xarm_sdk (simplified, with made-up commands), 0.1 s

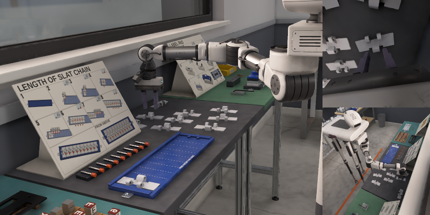R 839 -172 46, 0 0 -100, 99 17 0, 36. Base. Camera 39 1139 477, 48 -83 -28, -87 -48 -5
arm.set_servo_cartesian([838.5, -172.1, 45.6, -179.9, 0.2, 99.7])
arm.set_gripper_position(281)
base.move(0.0, 0.0, 0.0)

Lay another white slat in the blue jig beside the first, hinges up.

arm.set_servo_cartesian([838.9, -171.2, 38.6, -179.9, 0.3, 99.8])
base.move(-0.1, 0.1, 0.0)
